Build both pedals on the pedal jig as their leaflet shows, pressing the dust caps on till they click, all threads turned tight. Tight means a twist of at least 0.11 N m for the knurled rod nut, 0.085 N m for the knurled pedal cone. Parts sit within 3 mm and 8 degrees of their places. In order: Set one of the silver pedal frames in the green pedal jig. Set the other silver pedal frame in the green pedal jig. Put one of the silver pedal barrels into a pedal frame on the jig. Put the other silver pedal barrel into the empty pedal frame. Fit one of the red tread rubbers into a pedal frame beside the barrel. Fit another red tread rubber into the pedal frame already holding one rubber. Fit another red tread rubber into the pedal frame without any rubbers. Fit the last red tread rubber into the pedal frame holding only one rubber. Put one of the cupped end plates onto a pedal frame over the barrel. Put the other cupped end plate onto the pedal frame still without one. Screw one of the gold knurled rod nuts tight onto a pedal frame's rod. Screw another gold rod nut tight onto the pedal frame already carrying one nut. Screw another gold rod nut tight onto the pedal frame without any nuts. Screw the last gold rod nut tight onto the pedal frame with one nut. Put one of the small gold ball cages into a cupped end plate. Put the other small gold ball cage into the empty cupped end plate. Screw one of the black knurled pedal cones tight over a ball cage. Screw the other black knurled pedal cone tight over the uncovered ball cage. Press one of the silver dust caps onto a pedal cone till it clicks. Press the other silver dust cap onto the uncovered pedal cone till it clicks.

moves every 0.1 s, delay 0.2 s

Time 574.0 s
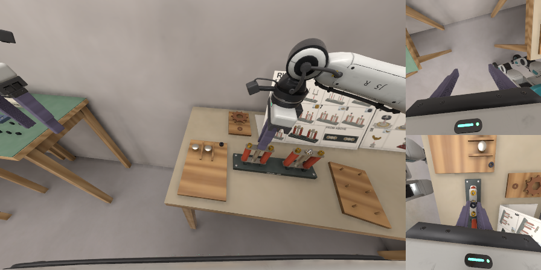C549 R552589322500600500529500596019e616532285 L387568319500600500598500481092e373506245 E499548

hold
R500499501500497500500
R500500500500484500500
R500500500500469500500
R500500500500458500500
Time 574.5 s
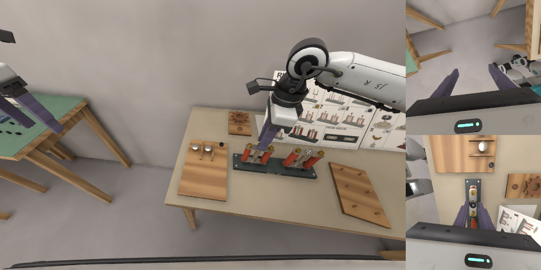C549 R552589322500600500524500597027e616532285 L387568319500600500598500481092e373506245 E499548

R500500500500451500500e501499499
R500501500500448500500
R500500500500448500500
R500500500500448500500
R500500500500448500500
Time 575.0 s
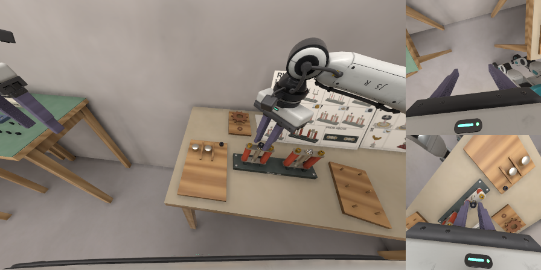C549 R552589322500600500441500581027e616532285 L387568319500600500598500481092e373506245 E499548

R500500500500448500500
R500500500500447500500e500499501
R500500500500447500500
R500500500500448500500
R500501500500448500500
